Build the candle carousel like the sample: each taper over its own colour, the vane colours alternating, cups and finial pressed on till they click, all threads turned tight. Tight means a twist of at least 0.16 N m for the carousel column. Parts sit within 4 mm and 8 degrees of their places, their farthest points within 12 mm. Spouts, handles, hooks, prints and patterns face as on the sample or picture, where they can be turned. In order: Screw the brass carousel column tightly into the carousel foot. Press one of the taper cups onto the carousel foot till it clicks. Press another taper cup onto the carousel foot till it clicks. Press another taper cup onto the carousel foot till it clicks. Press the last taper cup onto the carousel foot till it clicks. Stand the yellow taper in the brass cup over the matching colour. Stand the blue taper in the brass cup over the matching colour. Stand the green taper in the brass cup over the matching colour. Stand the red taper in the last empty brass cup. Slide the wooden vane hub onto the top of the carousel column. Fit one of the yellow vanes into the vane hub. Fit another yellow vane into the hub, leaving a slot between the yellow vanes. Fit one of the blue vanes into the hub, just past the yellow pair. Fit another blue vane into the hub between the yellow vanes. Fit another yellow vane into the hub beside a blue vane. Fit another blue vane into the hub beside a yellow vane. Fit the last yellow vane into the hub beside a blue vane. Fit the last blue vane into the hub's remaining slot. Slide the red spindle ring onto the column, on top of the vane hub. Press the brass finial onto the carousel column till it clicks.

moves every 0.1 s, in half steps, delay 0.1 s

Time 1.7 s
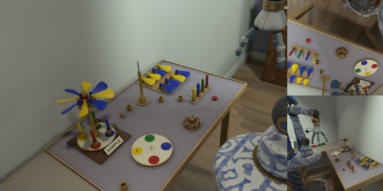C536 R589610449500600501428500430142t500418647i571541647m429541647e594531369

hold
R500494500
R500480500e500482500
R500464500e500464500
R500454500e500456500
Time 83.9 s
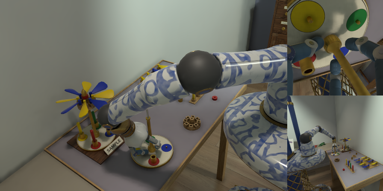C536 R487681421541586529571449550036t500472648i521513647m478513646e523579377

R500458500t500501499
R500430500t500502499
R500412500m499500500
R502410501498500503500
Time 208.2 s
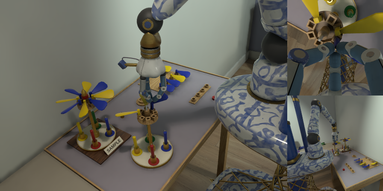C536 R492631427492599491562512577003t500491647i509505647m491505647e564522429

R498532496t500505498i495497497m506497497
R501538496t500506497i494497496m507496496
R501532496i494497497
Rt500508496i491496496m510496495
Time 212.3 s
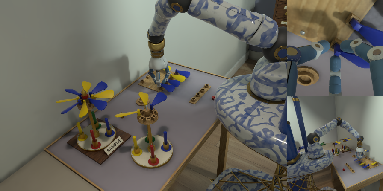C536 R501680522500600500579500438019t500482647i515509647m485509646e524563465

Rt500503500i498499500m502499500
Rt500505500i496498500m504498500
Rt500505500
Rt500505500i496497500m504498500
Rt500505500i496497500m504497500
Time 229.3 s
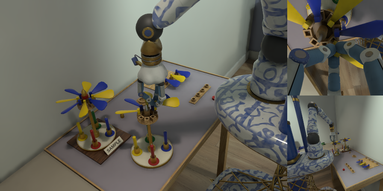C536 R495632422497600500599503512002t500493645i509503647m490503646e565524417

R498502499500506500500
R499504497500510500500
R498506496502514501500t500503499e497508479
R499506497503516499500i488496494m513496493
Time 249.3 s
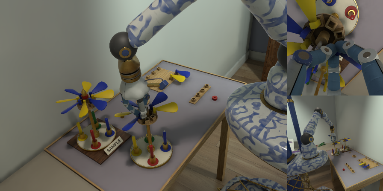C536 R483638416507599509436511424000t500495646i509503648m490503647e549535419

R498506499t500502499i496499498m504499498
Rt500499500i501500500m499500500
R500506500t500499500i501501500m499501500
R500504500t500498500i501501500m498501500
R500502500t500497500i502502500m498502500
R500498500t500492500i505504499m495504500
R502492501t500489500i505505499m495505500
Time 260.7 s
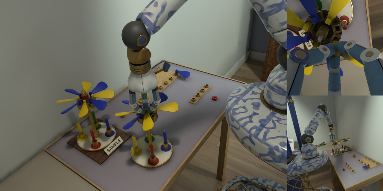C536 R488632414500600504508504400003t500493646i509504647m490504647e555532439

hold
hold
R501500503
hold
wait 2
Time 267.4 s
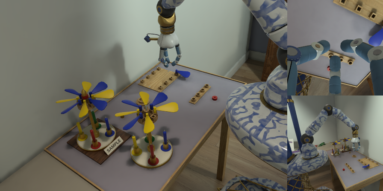C536 R514649514500600502577499564019t500483646i516509647m485509646e556538459

R519542573501600503500
R519542573501602503500
R520544574500602500500
R520548578500598500500e484566549
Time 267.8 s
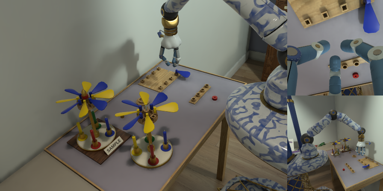C536 R518658530500600501600500492019t500483646i516509647m485509646e550550467

R520554581500582500500
R520556581500562500500
R515548560502536501500
R508534534502514501500
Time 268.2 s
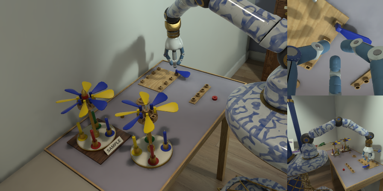C536 R523670547501600499581499441019t500483646i516509647m485509646e547566479

R504516515
R501504506502500501500
R500500500
hold
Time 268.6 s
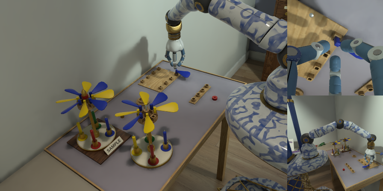C536 R523673550500600500578500438019t500483646i516509647m485509646e548572483

R500502500
R500516500
R501530498
R501532498
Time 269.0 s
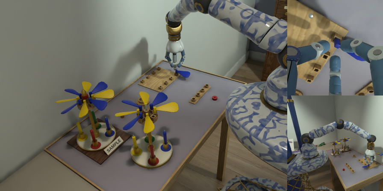C536 R523676550500600500579500438019t500483646i516509647m485509646e548573483

R501526498
R500514500
hold
hold
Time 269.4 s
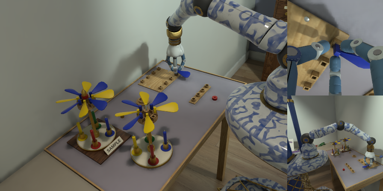C536 R524680550500600500579500438019t500483646i516509647m485509646e547576484

Rt500502500i498499500m502499500
Rt500504500i496498500m504498500
Rt500504500
Rt500504500i496498500m504498500
Rt500504500i496497500m504498500
Rt500504500i496497500m504497500
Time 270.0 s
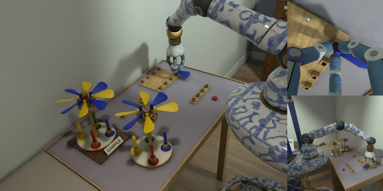C536 R524680550500600500579500438011t500487646i512507647m489507647e547576484

Rt500504500i499500500m500499500
Rt500504500i500501499m500500499
Rt500504500i500501499m500501499
Rt500505500
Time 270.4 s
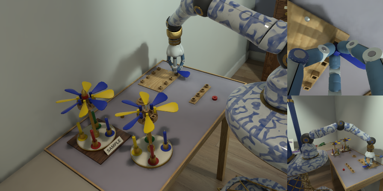C536 R524680550500600500579500438006t500492646i511506647m489506647e547576484

Rt500501499i495497498m505498498
Rt500504497i490495496m509495496
Rt500505495i488494494m511494494
Rt500506496i490495495m510495495
Ri491496495
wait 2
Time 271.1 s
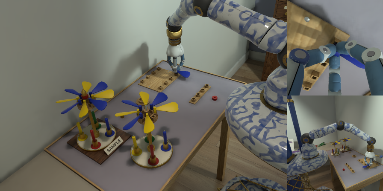C536 R524680550500600500579500438002t500494645i510504646m490504646e547576484

R500480500
R500460500
R501456496
R499464490i490497495
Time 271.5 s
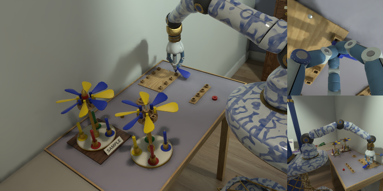C536 R523675550500600500579500438000t500497643i508503645m492503645e547573483

R496466466500492500500t500501500
R494464441500476500500t500496503i500501501m500501501
R487458419500448500500t500499503i497500501m503499501
R485454408498418499500i496499501
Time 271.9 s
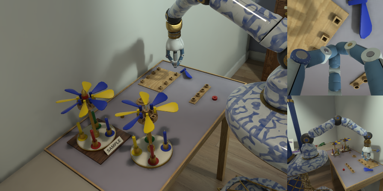C536 R523668543500600501583501445000t500496644i509504646m491504646e547563477

R485456411498400499500t500501501m506498499
R486462421500394500500i495498498m505498498
R486470435500406500500t500504498i492496496m508497496
R492482466498448499500
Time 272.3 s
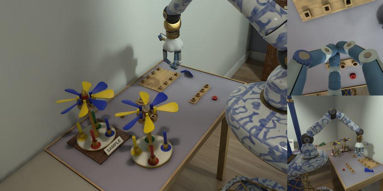C536 R519658523499600501598501519000t500495647i509504648m491504648e551547466

hold
hold
Rm507496496
R501500498i494497496m507497496
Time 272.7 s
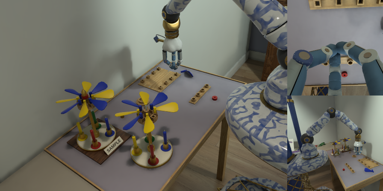C536 R518657520500600501595500533000t500496646i508504648m492504648e553545465

Rt500503498
hold
R502500501
R512504511t500502499i494497497m506497497
R527510525i494498497
R545520544
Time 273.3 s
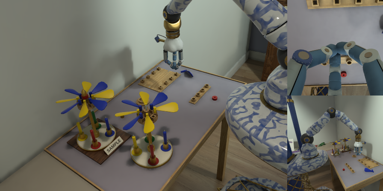C536 R520658521500600500595500532000t500496646i508504647m492504648e553545465

R558530561m506498497
R571538569
R576542570i495498497
R574542566500502500500
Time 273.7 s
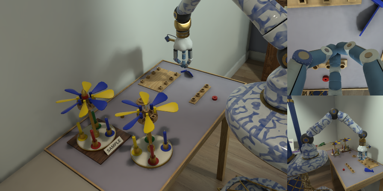C536 R533665535500600500595500532000t500496646i508505647m492505648e557549475

R566538559t500501499
R549528542
R531518526m505498497
R514508512t500501499
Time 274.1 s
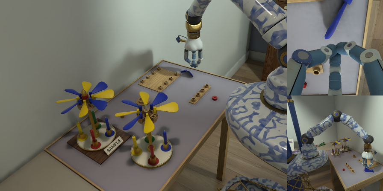C536 R546672546500600500595500531000t500495646i508505647m492505648e562557485

hold
hold
hold
R500514500500498500500
R498530499t500501499m505499497
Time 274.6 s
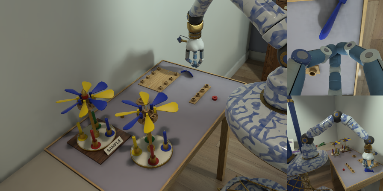C536 R547673547500600500595500532000t500495645i508505647m492505647e563558486

R498532499
R501526498i495499498
R501522498500498500500
R500518500
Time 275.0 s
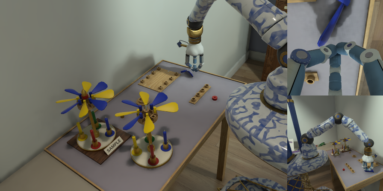C536 R547680546500600500595500532000t500495645i508505647m492505647e562561488

R495508497
R493498493
R489496491
R489498491
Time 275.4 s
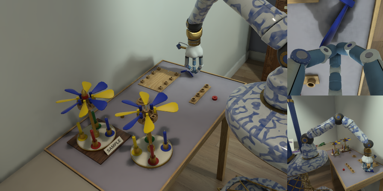C536 R546681545500600500594500533000t500495645i508505647m492505647e561563488

R489500491
R489500491
R489502491
R491504492
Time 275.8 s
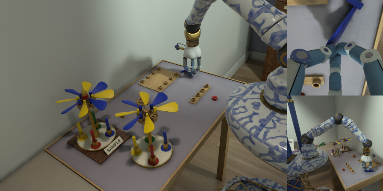C536 R544681543500600500594500533000t500495645i508505647m492505647e560562487

R491506492
R490508493m504499498
R490510493
R492510494
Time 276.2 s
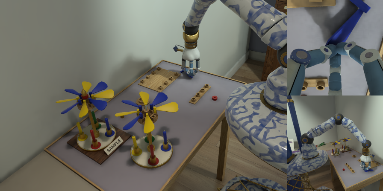C536 R542683542500600500594500533000t500495645i508505647m492505647e559562486

R494510494
R496510495t500500499
R497504498
R498494499i497499498
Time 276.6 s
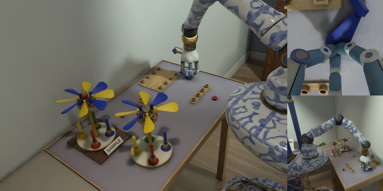C536 R540685541500600500594500533000t500495645i507505647m492505647e558564486

R500480500t500497501i500501499m501501499
R500466500t500490501i505504500m495504500
R500454500t500486502i509506501m491507501
R500450500i508505501m492505501
